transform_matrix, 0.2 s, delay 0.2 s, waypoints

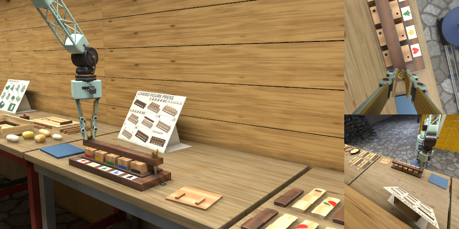R 821 195 966, 0 0 -100, -93 37 0, 20. Base. Camera -4 -1063 1306, 73 66 -17, 67 -74 -1
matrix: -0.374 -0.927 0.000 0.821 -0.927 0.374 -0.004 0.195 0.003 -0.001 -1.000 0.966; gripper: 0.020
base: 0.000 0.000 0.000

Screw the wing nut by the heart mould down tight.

matrix: -0.477 -0.879 0.003 0.821 -0.879 0.477 0.004 0.195 -0.005 -0.001 -1.000 0.966; gripper: 0.058
